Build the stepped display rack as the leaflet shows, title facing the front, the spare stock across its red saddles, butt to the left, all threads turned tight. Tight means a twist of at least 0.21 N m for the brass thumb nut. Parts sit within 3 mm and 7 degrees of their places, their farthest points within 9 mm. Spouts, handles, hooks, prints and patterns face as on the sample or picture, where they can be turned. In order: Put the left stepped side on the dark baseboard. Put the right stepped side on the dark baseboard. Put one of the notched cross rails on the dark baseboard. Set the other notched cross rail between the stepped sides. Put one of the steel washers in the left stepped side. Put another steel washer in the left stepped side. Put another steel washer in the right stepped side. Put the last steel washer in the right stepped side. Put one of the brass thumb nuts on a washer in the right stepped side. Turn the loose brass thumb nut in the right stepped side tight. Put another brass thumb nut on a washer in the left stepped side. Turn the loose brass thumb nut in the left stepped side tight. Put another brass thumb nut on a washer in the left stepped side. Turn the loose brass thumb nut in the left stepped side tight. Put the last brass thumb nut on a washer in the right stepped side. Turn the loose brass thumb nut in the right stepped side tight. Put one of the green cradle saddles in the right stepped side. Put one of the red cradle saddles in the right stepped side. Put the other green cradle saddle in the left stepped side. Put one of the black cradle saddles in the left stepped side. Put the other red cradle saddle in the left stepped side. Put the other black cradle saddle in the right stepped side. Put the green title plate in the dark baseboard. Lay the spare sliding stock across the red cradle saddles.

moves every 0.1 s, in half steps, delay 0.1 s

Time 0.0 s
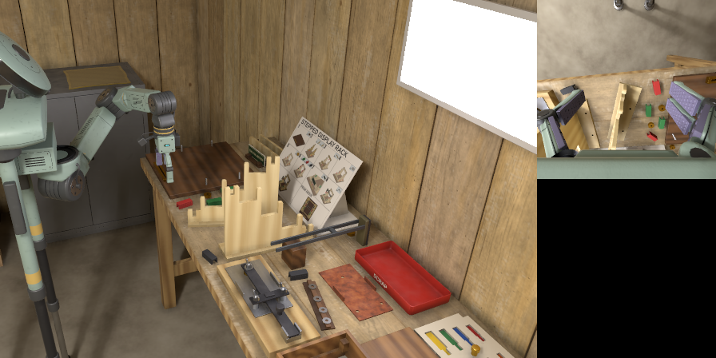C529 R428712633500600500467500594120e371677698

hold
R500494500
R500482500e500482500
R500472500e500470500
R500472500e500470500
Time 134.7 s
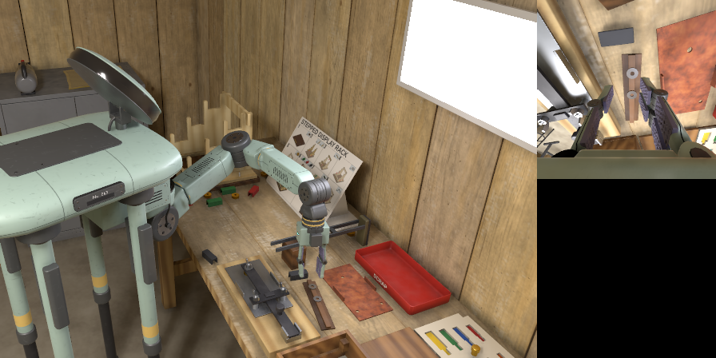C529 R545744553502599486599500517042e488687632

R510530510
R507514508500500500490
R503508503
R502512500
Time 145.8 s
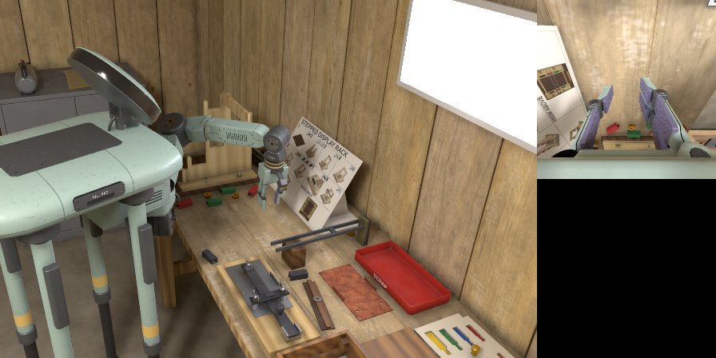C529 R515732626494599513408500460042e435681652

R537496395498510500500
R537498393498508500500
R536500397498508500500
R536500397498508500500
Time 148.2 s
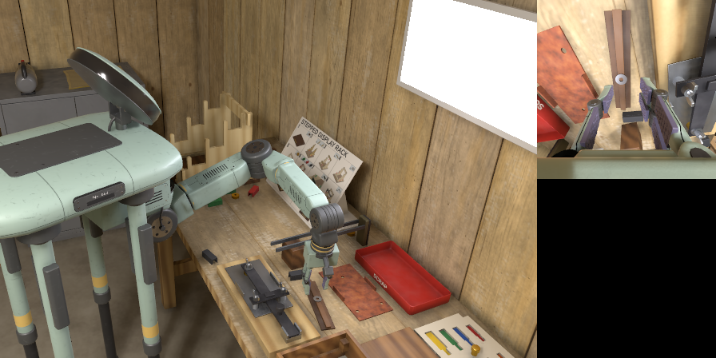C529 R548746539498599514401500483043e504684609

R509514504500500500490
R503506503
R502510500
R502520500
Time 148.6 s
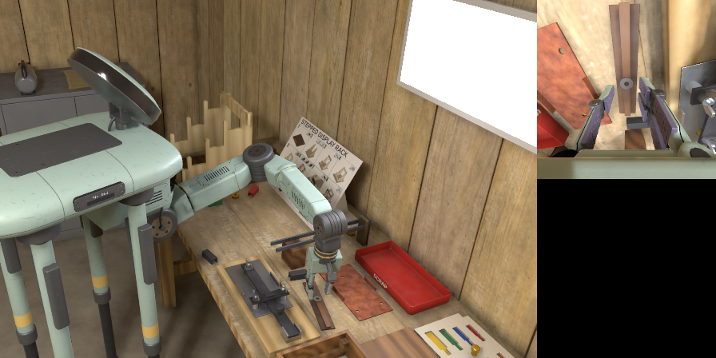C529 R550751540498599514402500483036e505687609

R500526500
R498522500
R498518500
R500510500
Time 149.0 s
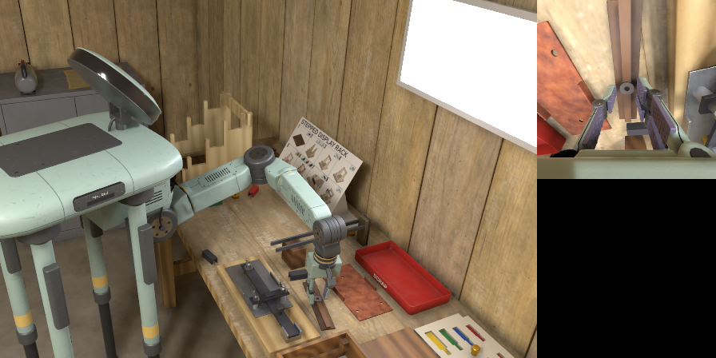C529 R550756540498599514402500483033e506689609

hold
hold
R500500500500500500483
hold
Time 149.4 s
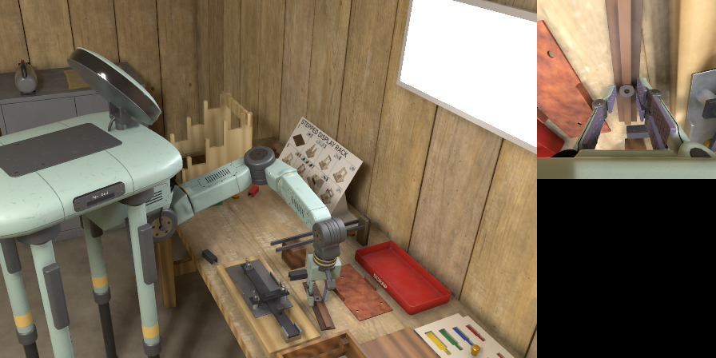C529 R550757540498599514401500483032e506689609

hold
hold
hold
hold
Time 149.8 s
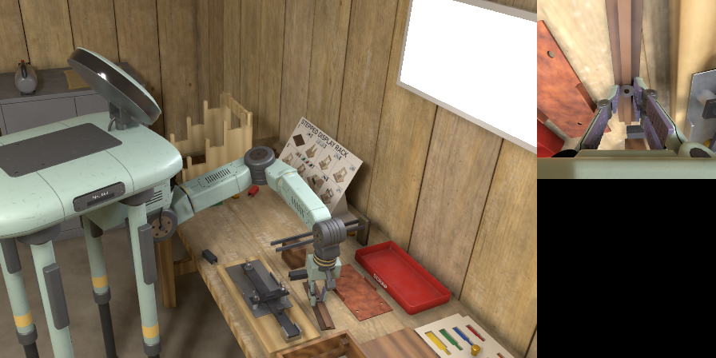C529 R550757540498599514401500483022e506689609

R500498500500500500492
hold
hold
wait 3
R500488500
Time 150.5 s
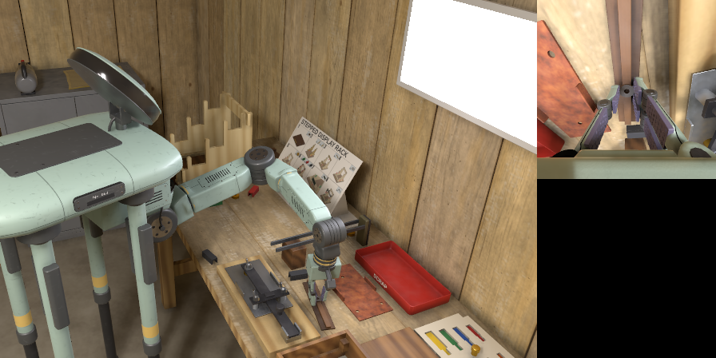C529 R550757540498599514401500483021e506689609

R500474500
R500470502
R494472507
R484458525
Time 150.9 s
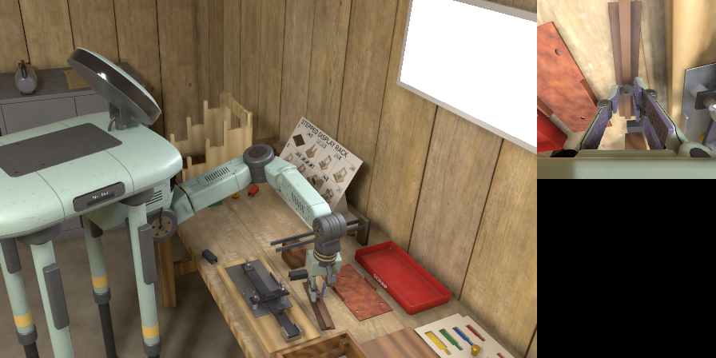C529 R550752540498599514401500483021e505687609

R474444546500498500500
R462444563500496500500
R454450580500496502500
R448458589500494502500
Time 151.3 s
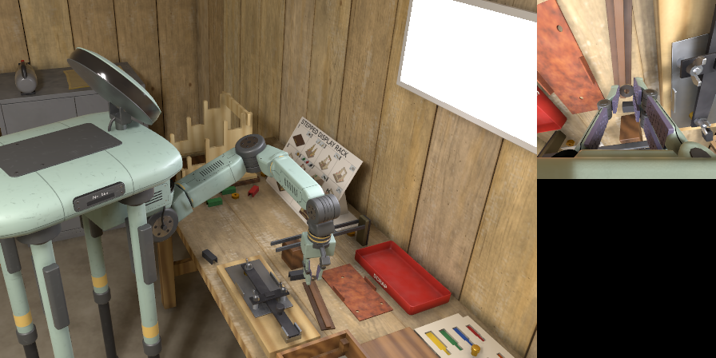C529 R545742549498599514402501481021e498681617

R446464589502494502500
R446470591502494502500
R445474593502492502500
R445476597500492502500
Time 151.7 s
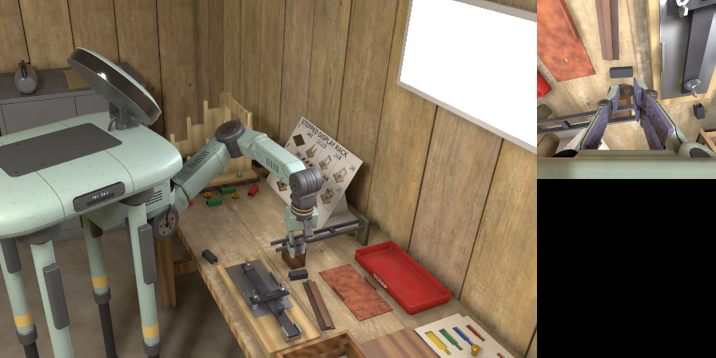C529 R533734568497599513403500478021e481678633

R445480595500492502500
R447484595502492500500
R449490595502490500500
R449500597502490502500
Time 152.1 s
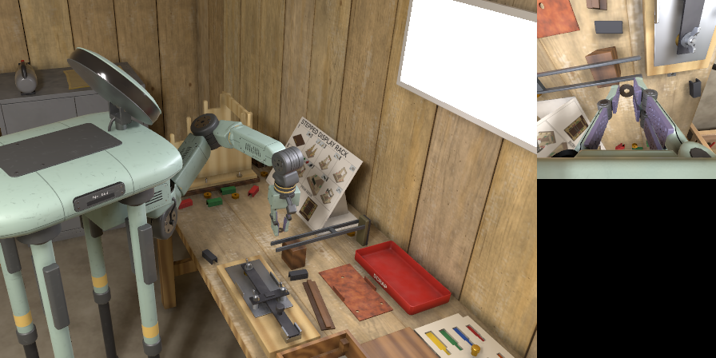C529 R521729589497599513404501472021e460678645

R449510595500490502500e407532535
R447516595500490502500e404532529
R445516595502490500500e391502512
R445514595502490500500e391494501
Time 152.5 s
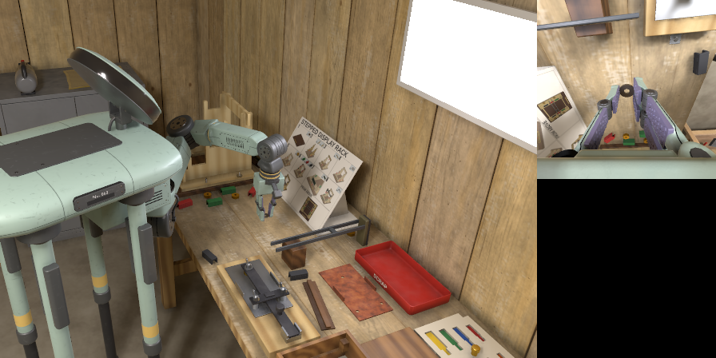C529 R510731610495599512407500464021e439684652

R443510596502492500500
R443510596500492500500e402506491
R443510594500492500500e408490480
R443508592502494500500e416500482
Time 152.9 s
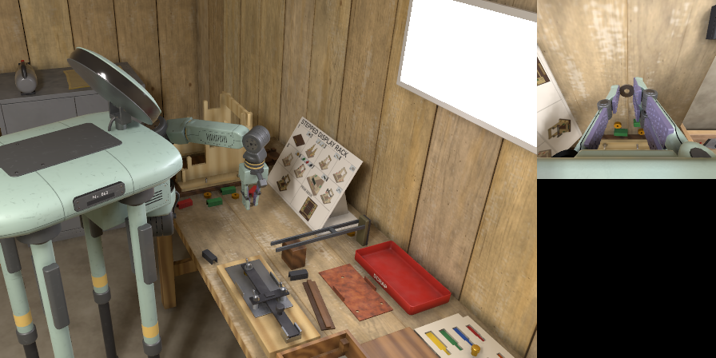C529 R497733631495599512409500458021e415685652

R443508594502494500500
R443508596500494500500
R441508594500494502500
R442508592502494502500e448498477
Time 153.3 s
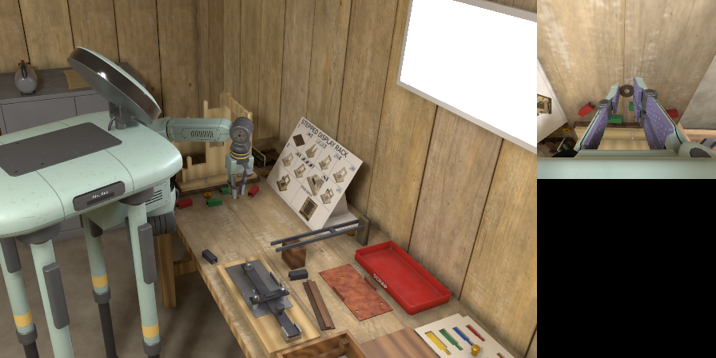C529 R484735651494599512411500454021e399687648

R443508592502494500500e453482472
R443506594e460492477
R441508596502496500500
R443510592502496500500
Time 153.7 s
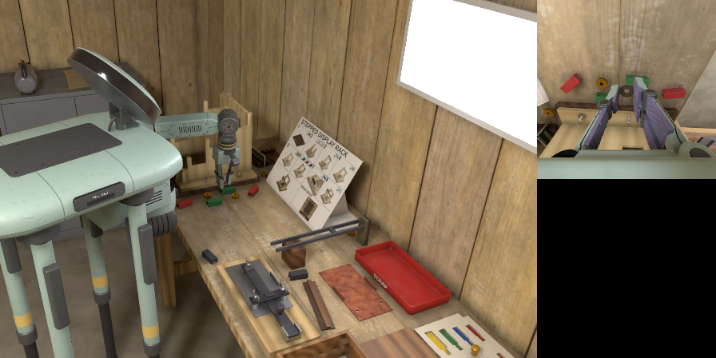C529 R471737671493599511413500451021e388687643

R443510592
R446512589
R449514583
R462512561502502500500
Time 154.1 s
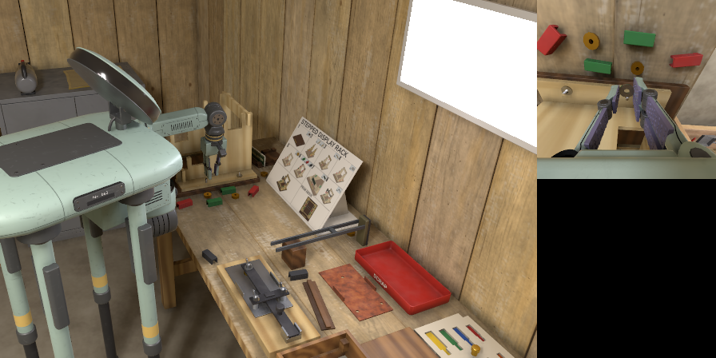C529 R459739691493599511414500449021e384690642

R475510540502504500500
R490508516
R499502504
R502500500
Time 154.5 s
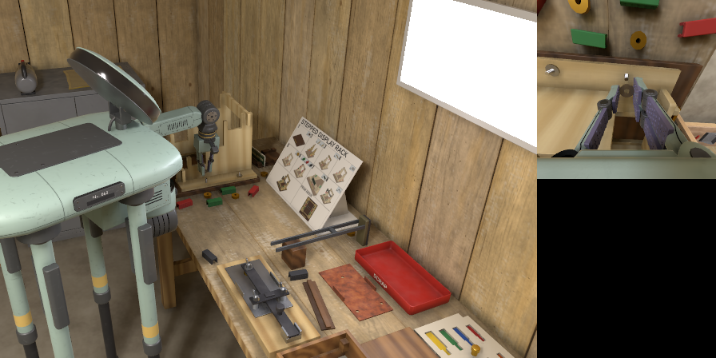C529 R453741701493599512413500451021e383692642

hold
hold
R503508497
R506518493
R506522493
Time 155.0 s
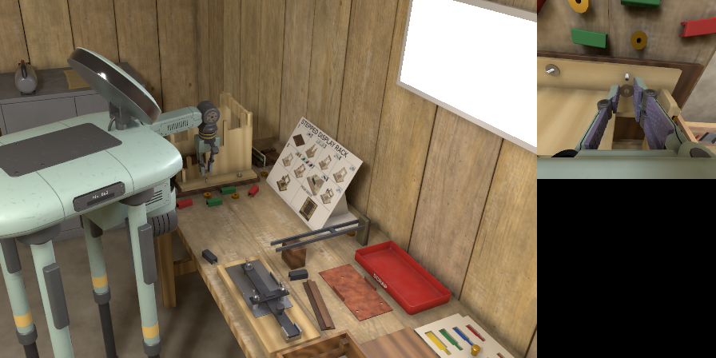C529 R453742700493599512413500451021e383693642

R504522493
R501520496
R500518498
R502516500
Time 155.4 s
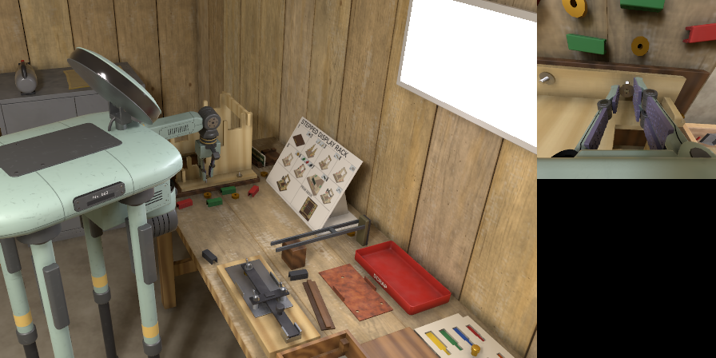C529 R454747699493599512413500451021e383695642

R500516500
R500514500
R500510500
R500506500
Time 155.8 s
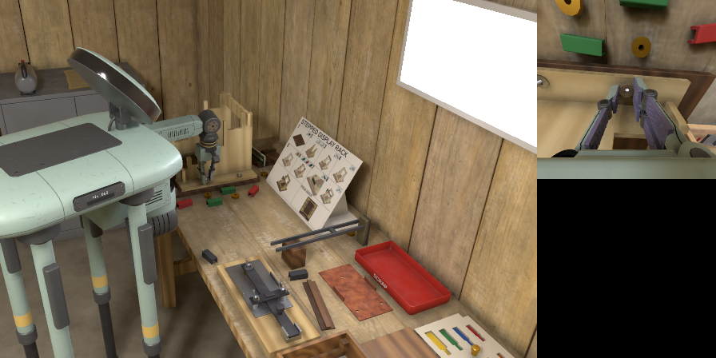C529 R454750699493599512413500451021e383696643

hold
hold
hold
R502500500500500500511
hold
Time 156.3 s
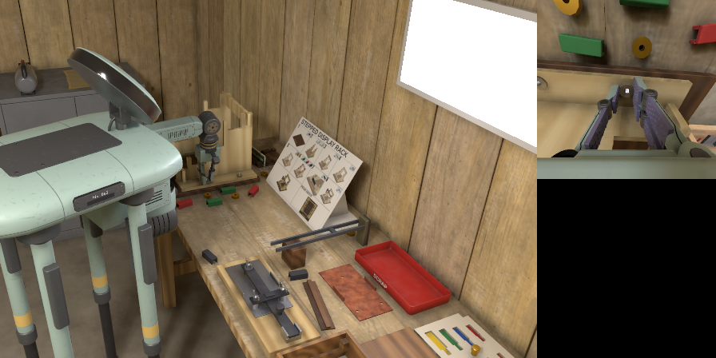C529 R454751699493599512413500451021e383697643

hold
hold
hold
hold
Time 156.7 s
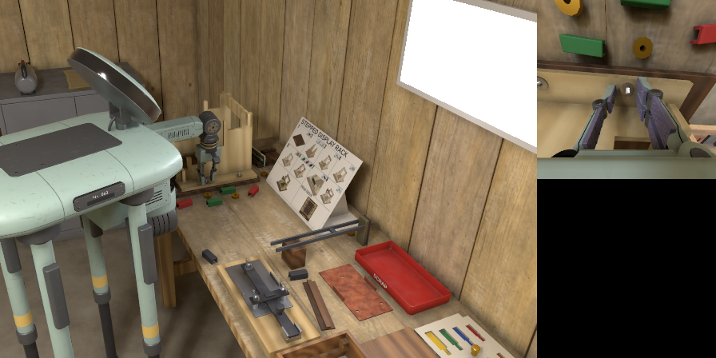C529 R454751699493599512413500451033e383697643

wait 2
R500486498
R501470496500500500513
R501462494
R505460495
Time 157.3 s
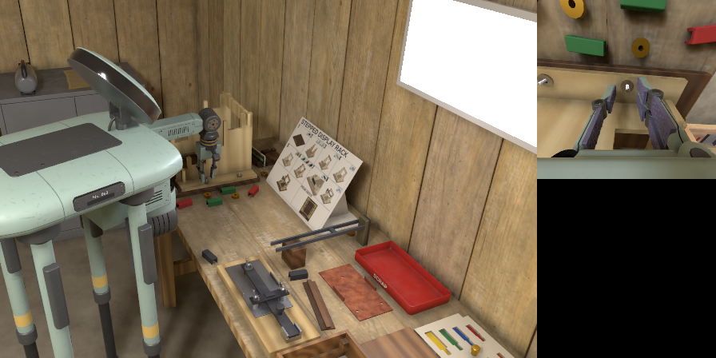C529 R454747699493599512413500451036e383695642

R515452499500502500500
R528446502500506500500
R556450504500508500500
R585458506500510500500
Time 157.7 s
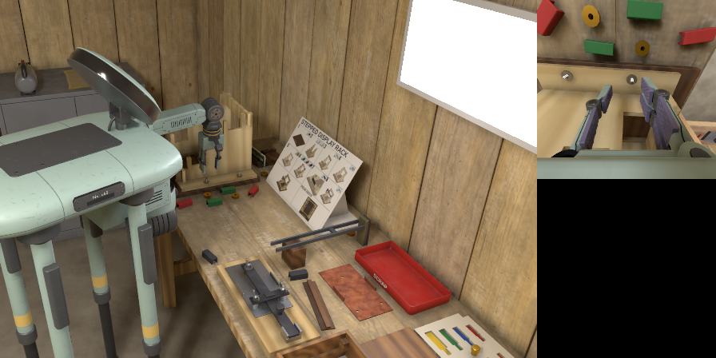C529 R459736699494599512412500453046e386690643

R602474503500510500500
R607490498500508500500
R608504503500508500500
R603514514502508500500
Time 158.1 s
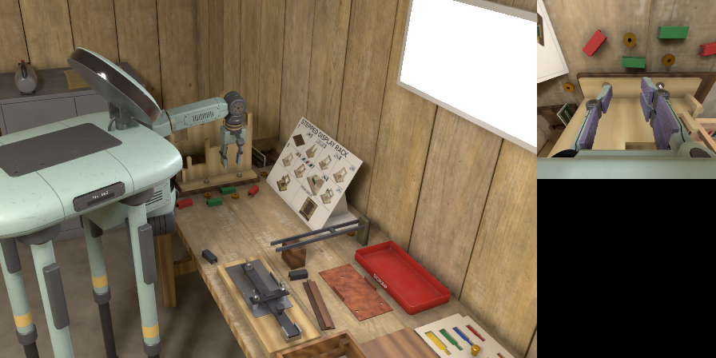C529 R480731699494599512409500459046e403686649

R597522535502510500500
R584526555500510498500
R570530574500510498500
R555532585502510498500
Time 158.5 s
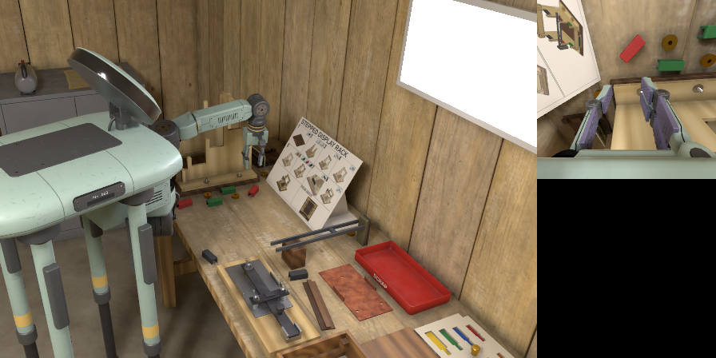C529 R500736708495599512406499466046e424689654

R544534589502510498500
R535532585
R522528562
R510522537504500501500
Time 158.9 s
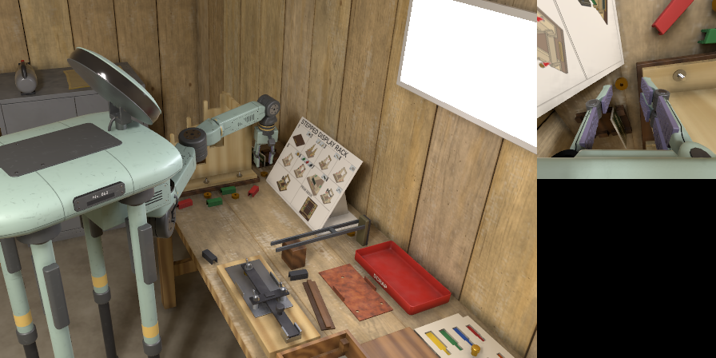C529 R510743726496599512404500471045e448695654

R500514520
hold
hold
hold
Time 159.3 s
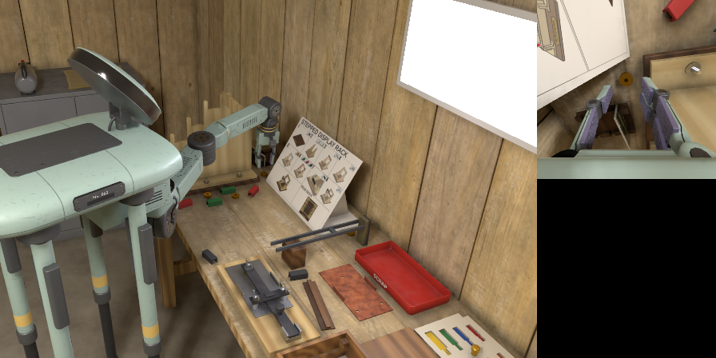C529 R510745729496599513404500471046e456697652

hold
hold
R502510502
R501522504500498500493
R501540506
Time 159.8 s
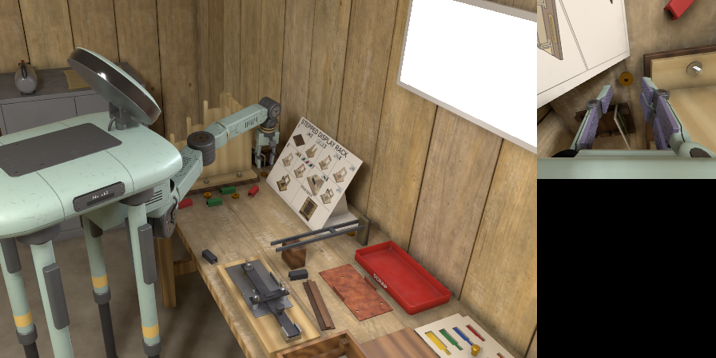C529 R510746729496599513404500470045e455697652

R499550506
R499546504
R498532502
R500522498
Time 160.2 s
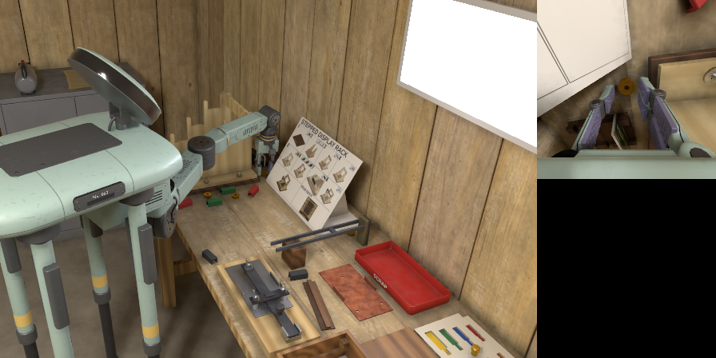C529 R510756730496599513405500470039e455702653

R500516500
R500510500
hold
hold
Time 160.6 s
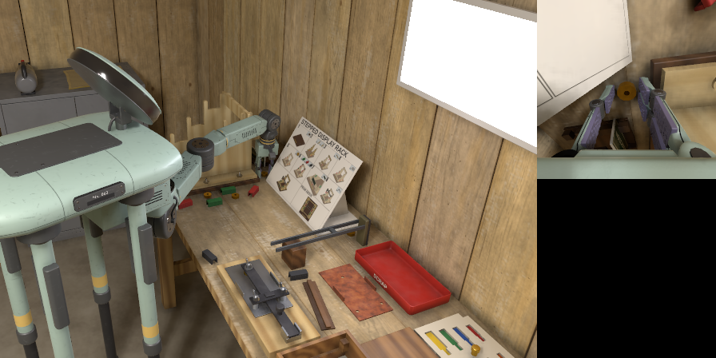C529 R510759730496599513405500470039e454704654

R500498500500500500482
hold
hold
hold
hold
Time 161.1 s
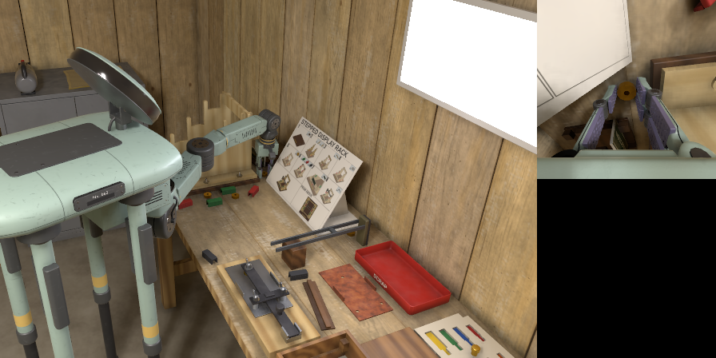C529 R510759730496599513405500470029e454704654

hold
hold
R500500500500500500490
hold
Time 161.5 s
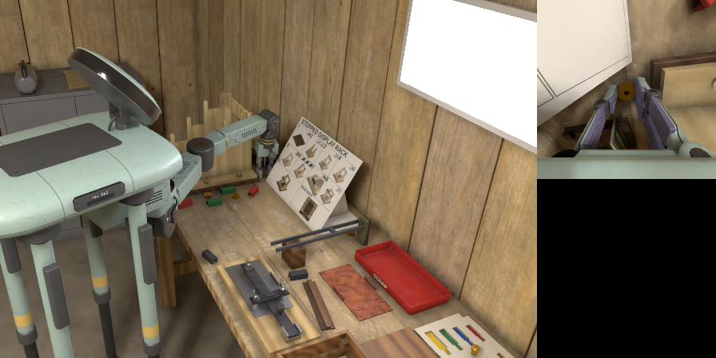C529 R510759730496599513405500470028e454704654

hold
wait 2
R500488500
R500476500
R500470498
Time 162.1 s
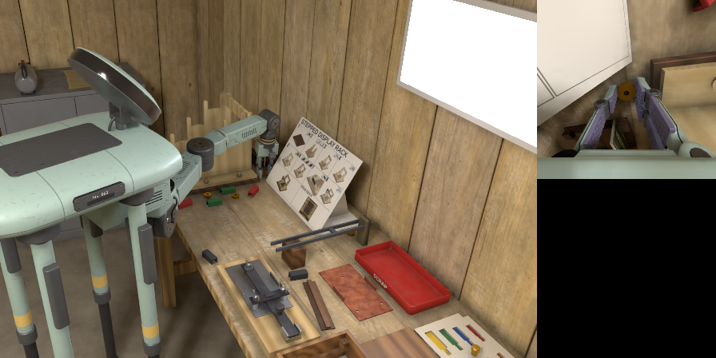C529 R510758730496599513405500470028e454703654

R497472493
R492464480
R483452464
R472452441500502500500
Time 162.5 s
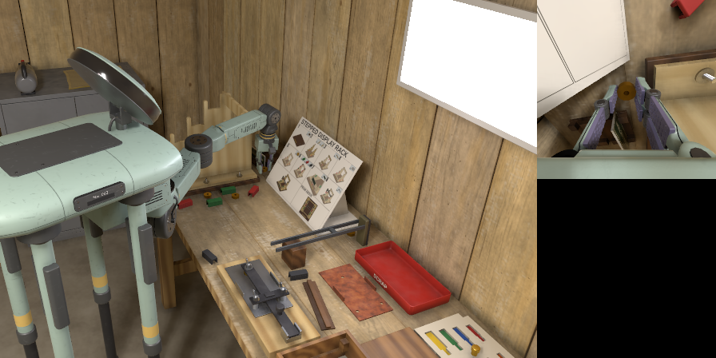C529 R510751728496599513405500470028e451700654

R464462421
R458472411498502500500
R452476408496502499500e400486497
R447480411496504499500
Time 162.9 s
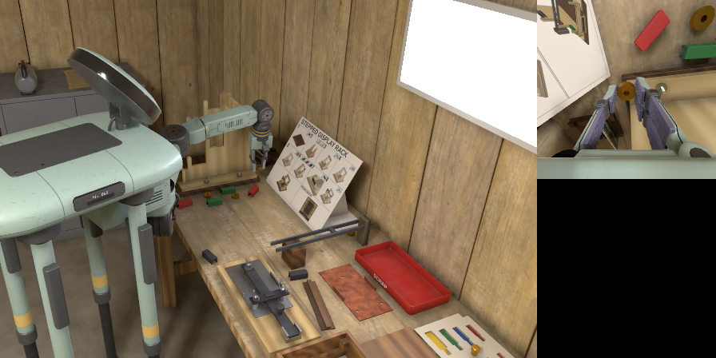C529 R502742713496599515404500471028e429693655

R444480416
R433472430498502502500
R425464449498504502500
R428458495
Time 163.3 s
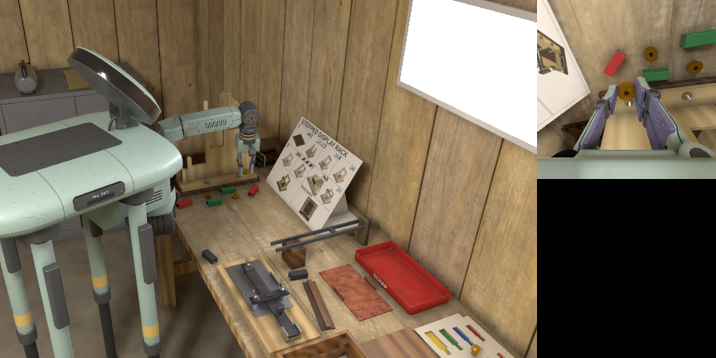C529 R490737695497599515404501473028e409689652

R441460538496502501500
R472476574498502502500
R504498589500504500500
R528524582
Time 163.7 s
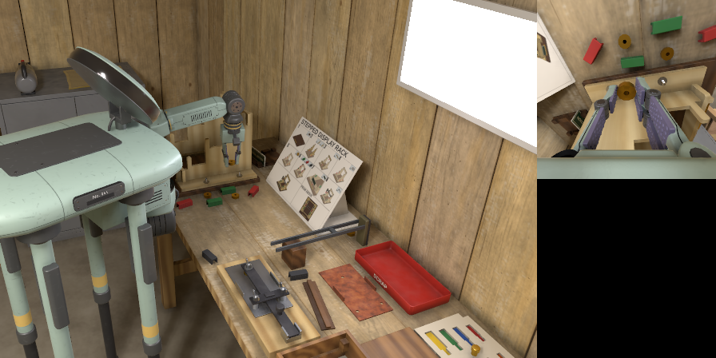C529 R478730701497599513403500476028e403687650

R538540563502502500500
R532540540504504501500
R520534521
R509518508502502498500
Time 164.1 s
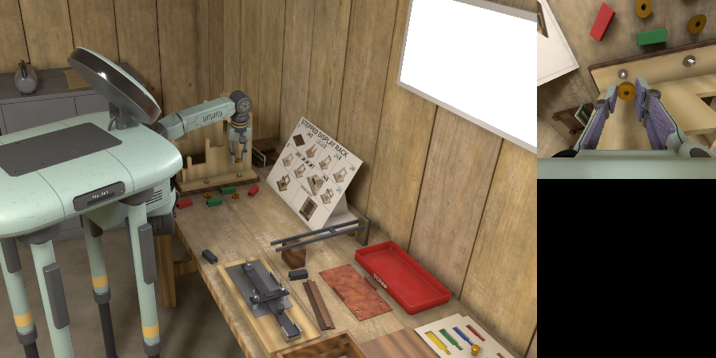C529 R484736714496599513402499478028e415691654

R502506502
hold
hold
R500512498
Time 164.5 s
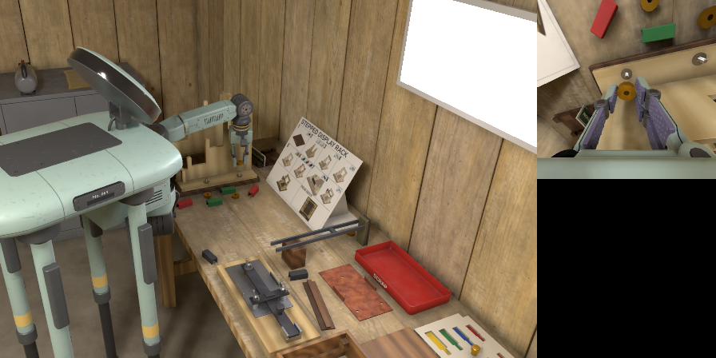C529 R485739715497599514402500479028e415692654

R501524496
R499530494
R499528494
R500522498
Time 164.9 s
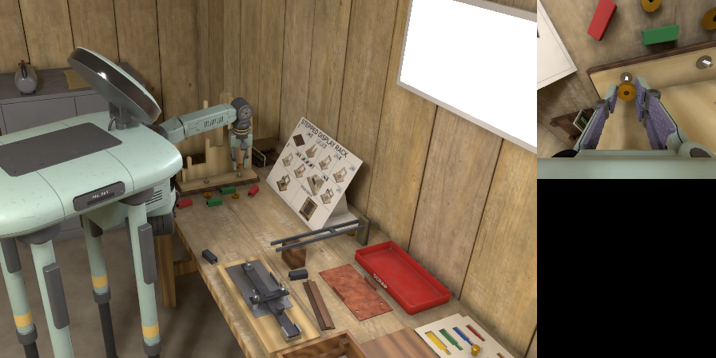C529 R485743715497599514402500479028e414694654

R502518498
R500516500
R500512500
R500510500
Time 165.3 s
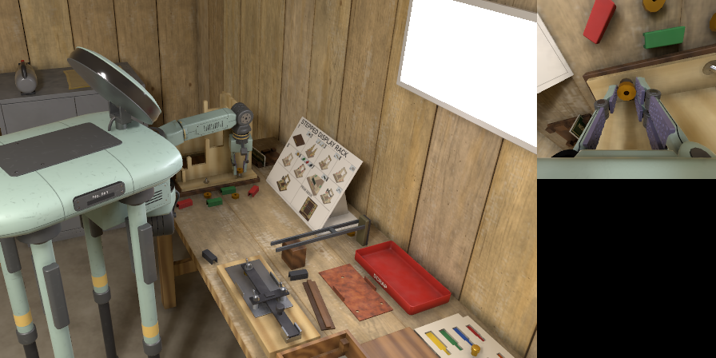C529 R485747714497599514402500479028e413696654

R500508500
hold
hold
R500502500500508502505
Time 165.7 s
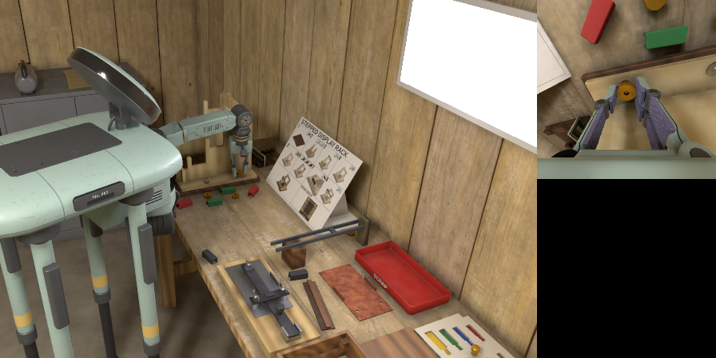C529 R485749714497599514402500479028e413697655

R500502500499520504500
R500502500499550506500
R500502500498580510500
R500500500497594514500
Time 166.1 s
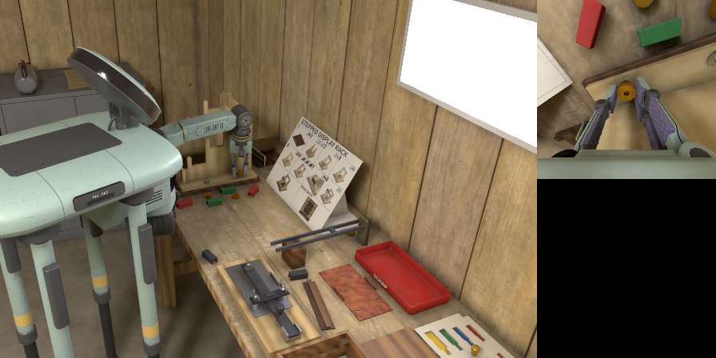C529 R485749714497599514400498498028e413697655

R500500500497594516500
R500500500497580514500
R500500500500560510510
R500500500501528504507
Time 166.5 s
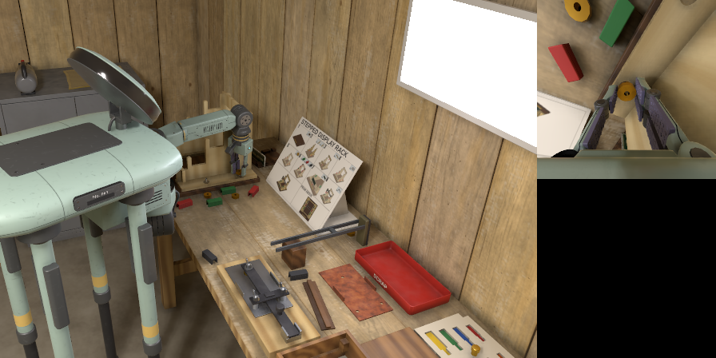C529 R485749714498599513420490560028e413697655

R500500500502492500500
R500500500501448494500
R500500500503414488500
R500500500503398486500e498506500
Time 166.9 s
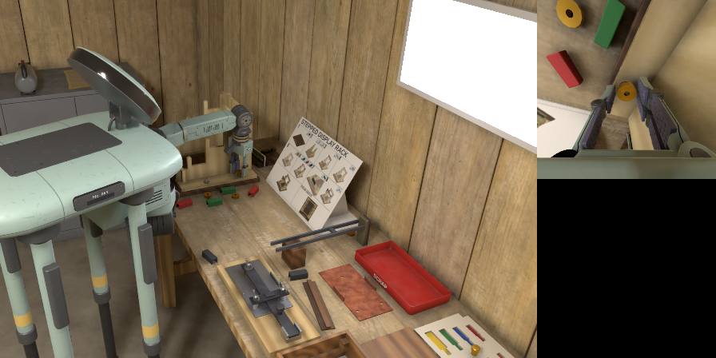C529 R485749714497599514418490557035e413697655

R500500500503398486500
R500500500503396486500
R500500500503396486500
R500500500503396484500
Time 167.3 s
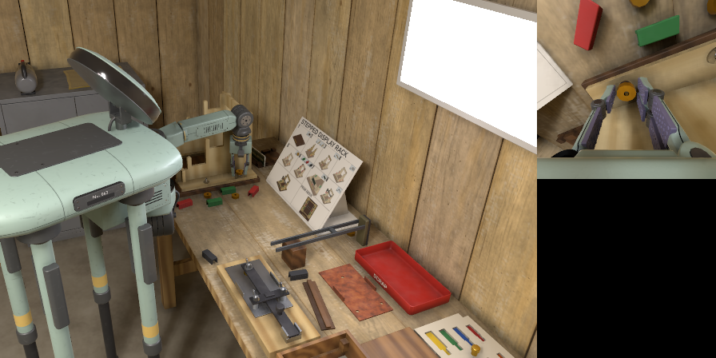C529 R485749714497599514401499484035e413697655

R500500500503396484500
R500500500503396486500
R500500500503394486500
R500500500503394484500
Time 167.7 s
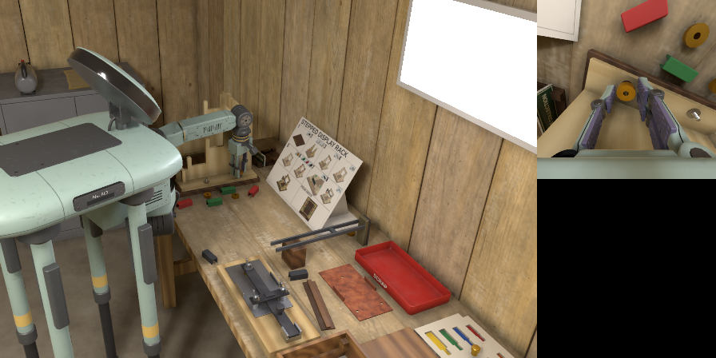C529 R485749714497599514440509420035e413697655

R500500502503398484500
R500500502503396486500
R500500500503398486500
R500500498503416488500e500508502
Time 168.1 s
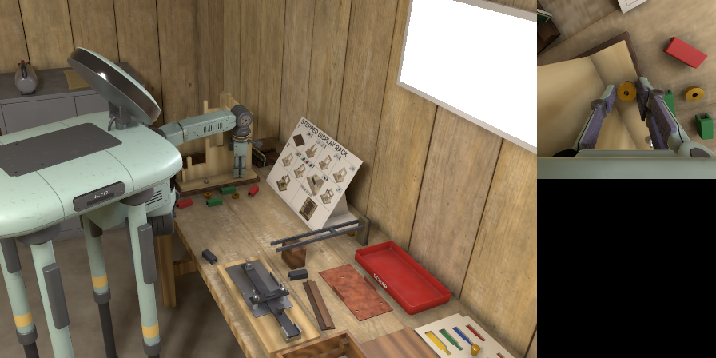C529 R485749714497599514515514402035e413696654

R500500500502436492489
R500500500501470496500
R500500500500508500500
R500500500499552506500
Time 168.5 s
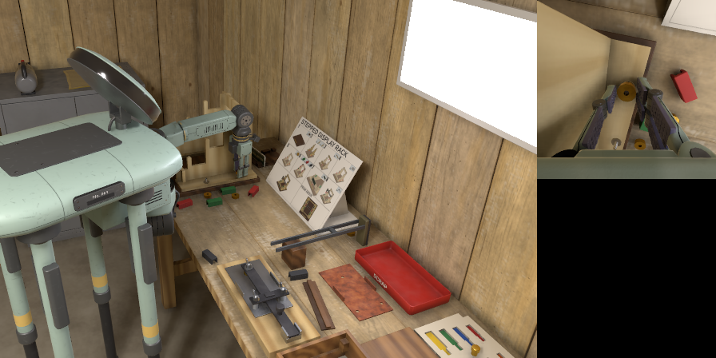C529 R485749714497599514558513420030e413697655

R500500500497586512500
R500500500497600516495
R500500500497602516500
R500500498497602514500
